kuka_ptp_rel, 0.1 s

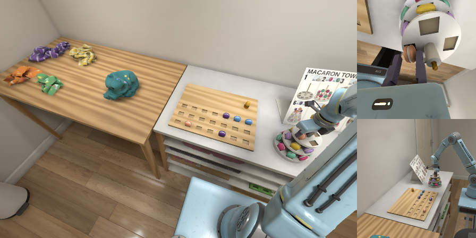R joints 18 31 -8 111 -6 45 107, 492 -190 155, 0 -1 -100, 53 -85 0, 32. Torso joints 535. Base. Camera 8 209 712, 54 20 -82, 34 -94 0

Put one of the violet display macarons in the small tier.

PTP_REL {A1 -0.71, A2 -1.36, A3 -0.14, A4 0.02, A5 -0.72, A6 1.53, A7 -0.12}
GRIP(35.8)
